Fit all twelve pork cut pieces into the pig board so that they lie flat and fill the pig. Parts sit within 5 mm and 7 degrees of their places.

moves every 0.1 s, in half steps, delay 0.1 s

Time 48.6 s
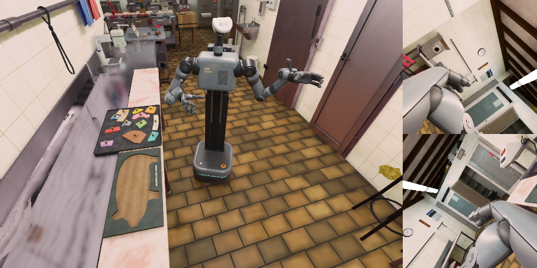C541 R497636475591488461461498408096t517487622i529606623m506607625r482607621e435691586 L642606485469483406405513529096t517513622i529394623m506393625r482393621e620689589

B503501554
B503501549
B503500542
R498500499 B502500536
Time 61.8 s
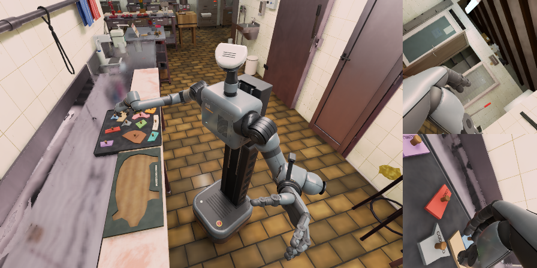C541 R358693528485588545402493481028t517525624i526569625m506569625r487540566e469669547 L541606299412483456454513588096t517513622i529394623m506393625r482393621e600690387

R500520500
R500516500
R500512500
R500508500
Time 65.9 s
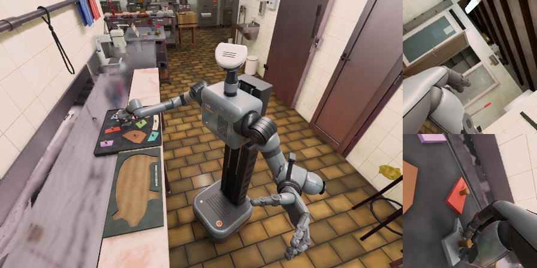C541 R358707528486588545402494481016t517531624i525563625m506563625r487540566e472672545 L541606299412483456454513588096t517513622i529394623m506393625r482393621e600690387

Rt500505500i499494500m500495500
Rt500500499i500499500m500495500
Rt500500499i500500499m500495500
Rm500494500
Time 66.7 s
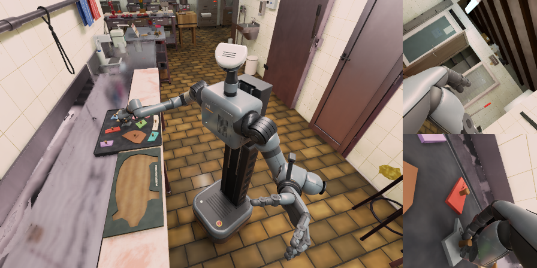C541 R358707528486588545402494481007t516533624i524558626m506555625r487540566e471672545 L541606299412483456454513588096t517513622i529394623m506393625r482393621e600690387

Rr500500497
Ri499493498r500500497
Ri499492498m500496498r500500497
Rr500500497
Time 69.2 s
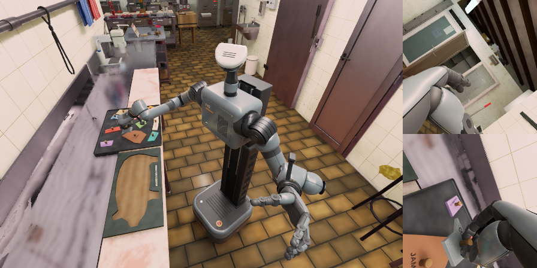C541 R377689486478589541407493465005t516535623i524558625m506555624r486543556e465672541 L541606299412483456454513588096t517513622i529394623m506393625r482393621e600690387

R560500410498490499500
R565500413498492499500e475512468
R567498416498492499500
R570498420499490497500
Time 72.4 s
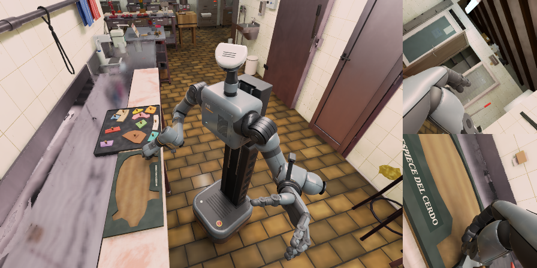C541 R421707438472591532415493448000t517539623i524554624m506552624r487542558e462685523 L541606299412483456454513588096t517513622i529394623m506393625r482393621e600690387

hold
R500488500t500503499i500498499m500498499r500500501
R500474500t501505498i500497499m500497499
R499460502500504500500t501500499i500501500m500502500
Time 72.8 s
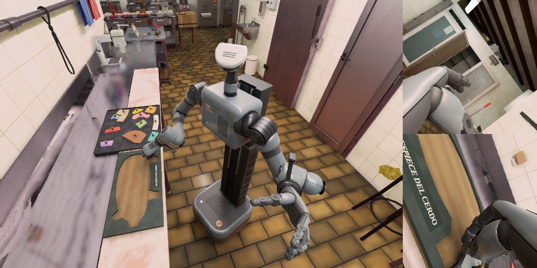C541 R421705438472591532415493448000t517541623i524553625m506551624r487540566e462685523 L541606299412483456454513588096t517513622i529394623m506393625r482393621e600690387

R498454503500510500500t500492500i501510500m500511500
R498462508500518500500t500486501i501513501m500514501r500500501
R495476513501526498500t500487501i501513500m500514500
R494486515501532498500m500508500
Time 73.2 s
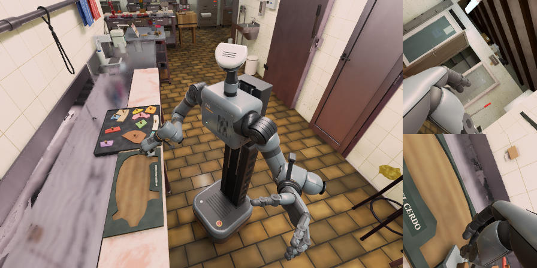C541 R421697439476591534410493456015t517531624i525563625m506562625r487540567e460686518 L541606299412483456454513588096t517513622i529394623m506393625r482393621e600690387

R492490514500534500500e543544444
R492494514500534500500i500501500e592566421
R496500516500534500500e602560415
R496500519500534500500e585538422
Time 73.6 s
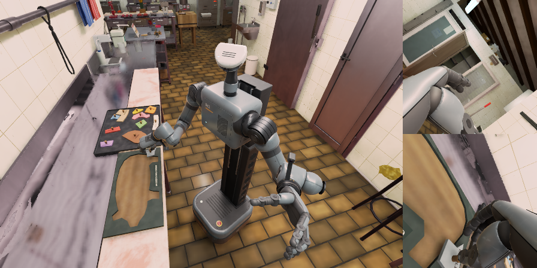C541 R420695442486591539402494480025t517526624i525568625m506568624r487540567e469694506 L541606299412483456454513588096t517513622i529394623m506393625r482393621e600689387

R494502519500534500500e566524427
R492502518500534500500e554512432
R493502517502534501500e542504437
R496500516502532501500e533500445
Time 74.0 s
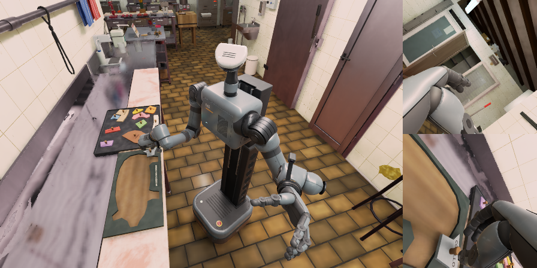C541 R419696446497592540400494505025t517526624i525568625m506568624r487540567e484700491 L541606299412483456454513588096t517513622i529394623m506393625r482393621e600690387

R497500514500528500500e526498453
R496502511500522500500e519496462
R497502510500518500500e513496473
R498504508500514500500e508498482
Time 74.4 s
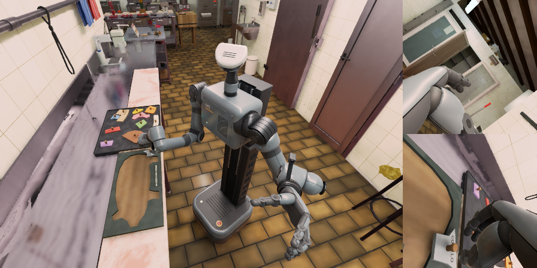C541 R419696449505591540403495524025t517526624i525568625m506568624r487540567e490700480 L541606298412483456454513588096t517513622i529394623m506393625r482393621e600690387

R498504503500508500500e505498491
R499504502e502500497
hold
hold
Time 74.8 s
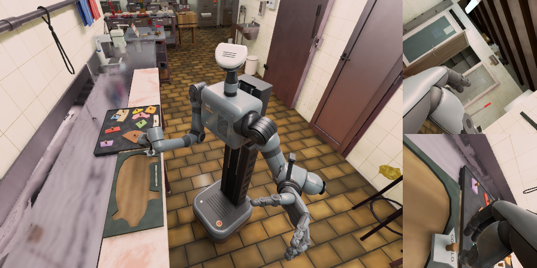C541 R419697450507591540404495529025t517526624i525568625m506568624r487540567e492700478 L541606298412483456454513588096t517513622i529394623m506393625r482393621e600690387

hold
R502508501
R504520500t500501500i500499500m500499500e501502519
R504530500e497504530
R502532501t500504500i500497500m500498500e494504531
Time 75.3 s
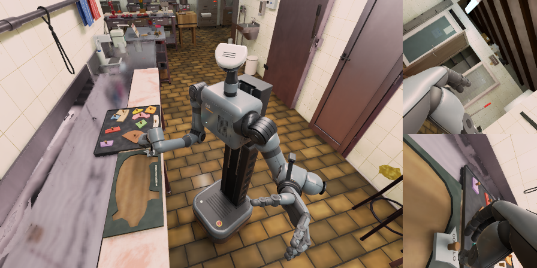C541 R419699450507591540404495529025t517526624i525568625m506568624r487540567e492700479 L541606298412483456454513588096t517513622i529394623m506393625r482393621e600690387

R500528500t500506500i500495500m500495500e498502520
R500520500t500506500i500495500
Rt500505500i499495500m500495500
Rt500505500i499495500m500495500
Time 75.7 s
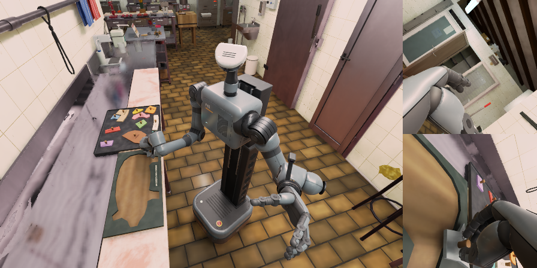C541 R419705450507591540404495529015t517532624i525563625m506563625r487540567e492701484 L541606299412483456454513588096t517513622i529394623m506393625r482393621e600690387

Rt500505500i499494500m500495500
Rt500500499i500499500m500495500
Rt500503499i500498499m500499500
Rt501508498i500495499m500499499r500500499
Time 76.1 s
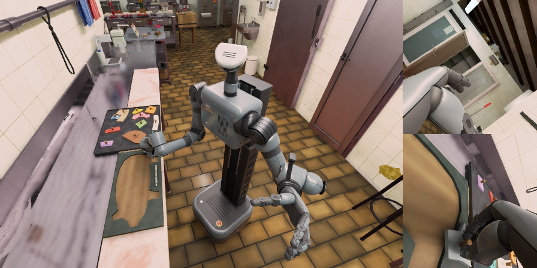C541 R419705450507591540404495529009t517533624i525560626m506558625r487540567e492701484 L541606299412483456454513588096t517513622i529394623m506393625r482393621e600690387

Rt501513497i499493498m500497498r500500497
hold
Rr500500497
R500488500m500496498r500500497
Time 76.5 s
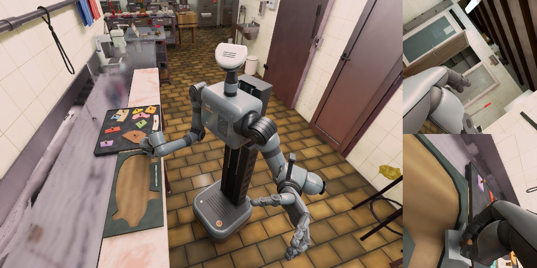C541 R419705450507591540404495529007t516535624i525559625m506558625r487540565e492701484 L541606298412483456454513588096t517513622i529394623m506393625r482393621e600690387

R500476500500498500500r500500497
R501476498500490500500
R503484495500482500500r500500497
R504490493500474500500
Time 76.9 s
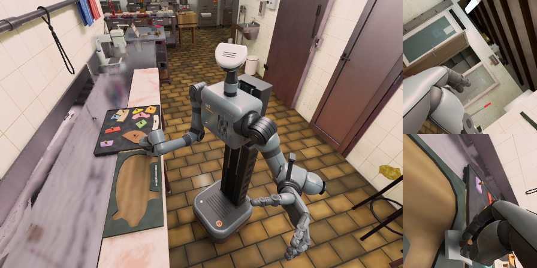C541 R419701450506591540404495526007t516535624i525559625m506558624r487540561e491701484 L541606298412483456454513588096t517513622i529394623m506393625r482393621e600690387

R503492490500468500500
R504496489500466500500t502510497m500497499r500501498
R504498489500464500500
R504500489500462500500
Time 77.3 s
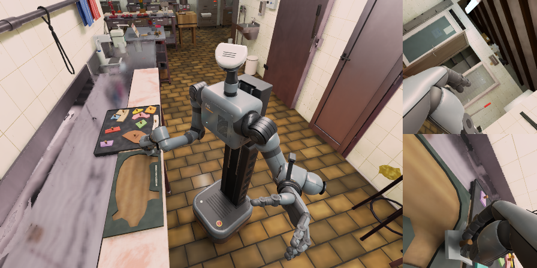C541 R420699448497591541400495504007t516535624i525559625m506558624r487541559e492701489 L541606299412483456454513588096t517513622i529394623m506393625r482393621e600690387

R503500490500462500500r500501499
R503500490498464499500
R503500490498464499500e497498542
R504500489500462500500e494496547
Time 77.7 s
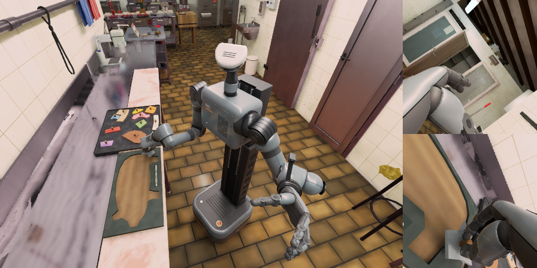C541 R420699445486591538403495477007t516535624i525559625m506558624r487542557e494701496 L541606299412483456454513588096t517513622i529394623m506393625r482393621e600690387

R503500490500462500500e497494542
R503500490500464500500
R503500490500464500500t502511497r500501499
R503498490498464499500t502512496m500496498
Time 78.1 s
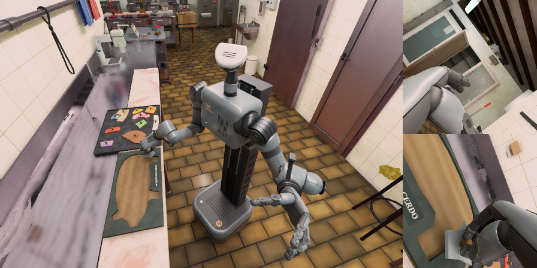C541 R420700443476591533413495451007t516535624i525559625m506558624r487542557e493700505 L541606299412483456454513588096t517513622i529394623m506393625r482393621e600690387

R503500490498464499500t502513496i499493497
R503500490500462500500t503514496i499492497m500495498
R502500492500462500500
R502500492500466500500t502513496
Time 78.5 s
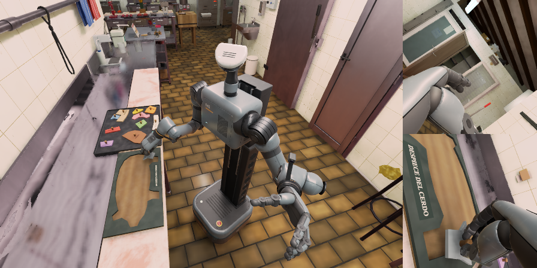C541 R421700440469592525430495429006t517536624i525559625m506558624r486543556e493698512 L541606299412483456454513588096t517513622i529394623m506393625r482393621e600690387

R504502493498470499500
R503502495498476499500
R500502496500480500500
R500506496500486500500
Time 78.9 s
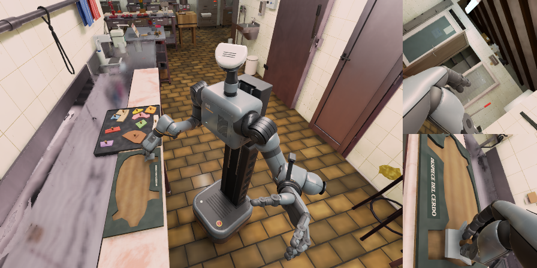C541 R421700438464592517447495415006t517535624i525559625m506557624r486543556e492696518 L541606299412483456454513588096t517513622i529394623m506393625r482393621e600690387

R501510498500492500500
R500508500
hold
hold
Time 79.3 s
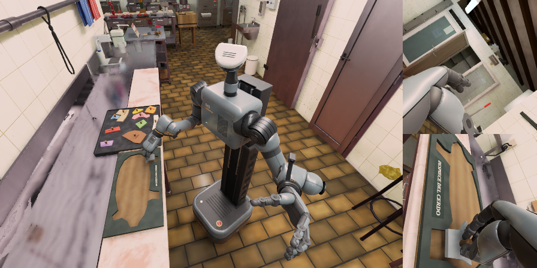C541 R421701438463592515454495412006t517535624i525559625m506557624r486543556e492696520 L541606299412483456454513588096t517513622i529394623m506393625r482393621e600690387

hold
R500502500504502497500
R499506497513504493500
R500508496516504493500
R499510497
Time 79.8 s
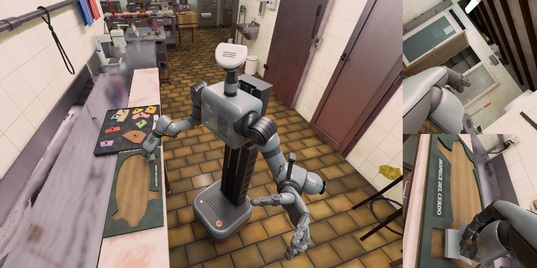C541 R421702438465592519452500412006t517535624i525559625m506557624r486543556e489696518 L541606299412483456454513588096t517513622i529394623m506393625r482393621e600690387

R500510500
R501510503
R502510501500502500500
R500510500
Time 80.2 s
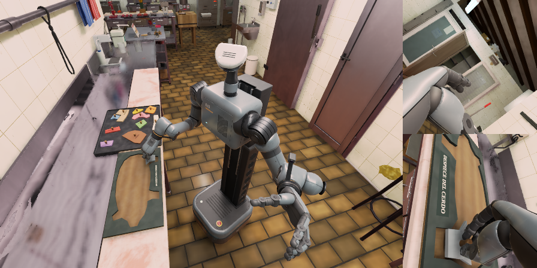C541 R421704438467592523451504413006t517535624i525559625m506557624r486543556e488696517 L541606299412483456454513588096t517513622i529394623m506393625r482393621e600690387

R498510499
R498510499
R502508501
R506504501
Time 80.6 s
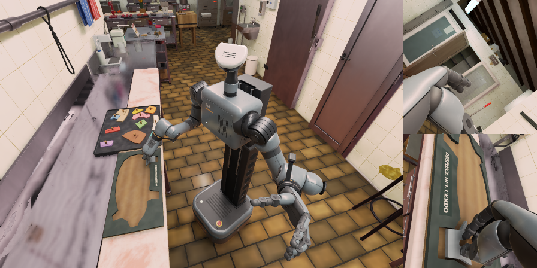C541 R421706438467592523451504413006t517535624i525559625m506557624r486543556e489696517 L541606298412483456454513588096t517513622i529394623m506393625r482393621e600690387

R509500500
R510500499
R509500500
R511500501
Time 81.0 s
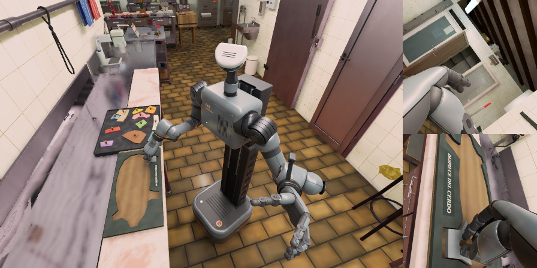C541 R423707438467592523451504413006t517535624i525559625m506557624r486543556e490696518 L541606299412483456454513588096t517513622i529394623m506393625r482393621e600690387

R511500501
R509500500
R506500501
hold
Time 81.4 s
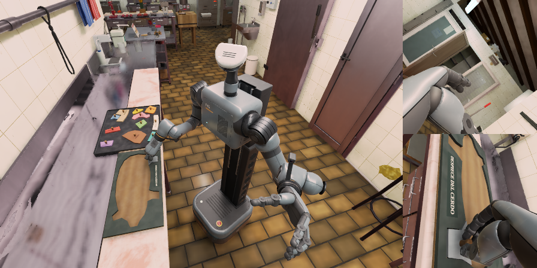C541 R425707438467592523451504413006t517535624i525559625m506557624r486543556e491696519 L541606299412483456454513588096t517513622i529394623m506393625r482393621e600690387

hold
hold
R501500498t501508498i500496499m500498499
R503500499500502500500t500501500i500499500m500499500
Rt500499500i500501500m500501500
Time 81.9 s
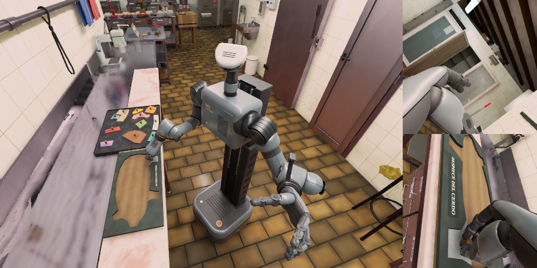C541 R425707438467592523451504413007t517535624i525559625m506558624r486543556e492696519 L541606299412483456454513588096t517513622i529394623m506393625r482393621e600690387

R500498500t500499500i500501500m500502500
Rt500498500i500502500m500502500
R500496500t500498500i500503500m500503500
Rt500494499i501506499m500506500r500499503
Rt500495499i500504499m500504500r500499505
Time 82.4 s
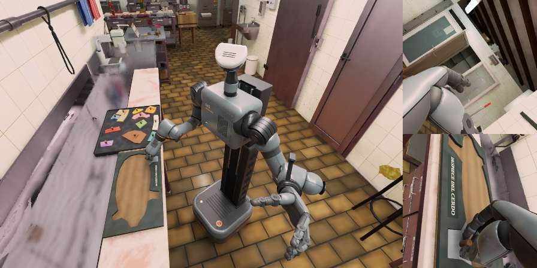C541 R425707438467592524450504414012t516532624i525562625m506560625r486543556e492696518 L541606299412483456454513588096t517513622i529394623m506393625r482393621e600690387

Ri500502500r500499505
Rt500499500m500501500r500499505
R500498500t500498500i500502500m500503500r500499505
R500486500r500499505
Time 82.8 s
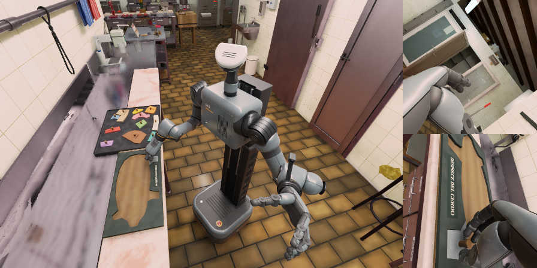C541 R425706438467592523450504414021t516528623i525566625m506565625r487541562e492696518 L541606299412483456454513588096t517513622i529394623m506393625r482393621e600690387

R499472502
R494456503
R487446507
R462452518
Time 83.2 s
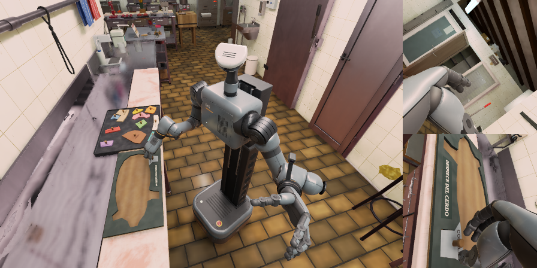C541 R425701438467592523450504414025t516526624i525568624m506567625r487540567e489697516 L541606299412483456454513588096t517513622i529394623m506393625r482393621e600690387

R437466531499500502500
R418478544
R412486551501500503500
R412494559500502504500
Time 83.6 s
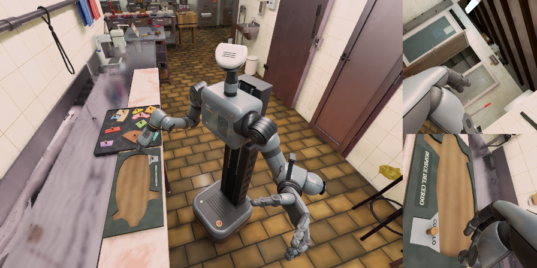C541 R413693444467592523450503414025t516526624i525568624m506567625r487540567e482696514 L541606298412483456454513588096t517513622i529394623m506393625r482393621e600690387

R417496563500502504500
R421498568
R423500569500500504500
R425502573
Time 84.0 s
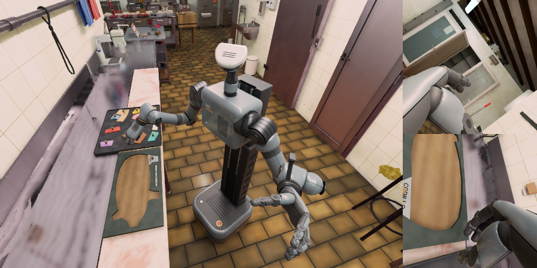C541 R395691457466591523449502414025t516526624i525568624m506567625r487540567e477694518 L541606298412483456454513588096t517513622i529394623m506393625r482393621e600690387

R428502576500500504500
R431500578
R435500580500502504500
R435498583
